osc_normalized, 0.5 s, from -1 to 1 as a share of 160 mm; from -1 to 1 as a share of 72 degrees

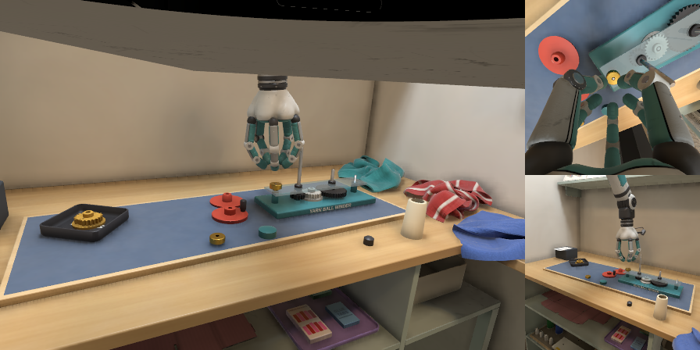R 657 97 126, 4 -9 -100, -86 -50 1, 32, tips 0 -25 147, 24 -8 147, 14 20 146, -14 20 146, -23 -7 146. Camera -28 181 289, 96 -8 -27, -7 -100 5

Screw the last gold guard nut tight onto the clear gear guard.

[-0.050, 0.037, 0.088, -0.001, 0.025, 0.296, 0.34, 0.000, -0.065, 0.000, 0.060, -0.020, 0.000, 0.040, 0.054, -0.001, -0.044, 0.053, 0.000, -0.063, -0.023, -0.001]
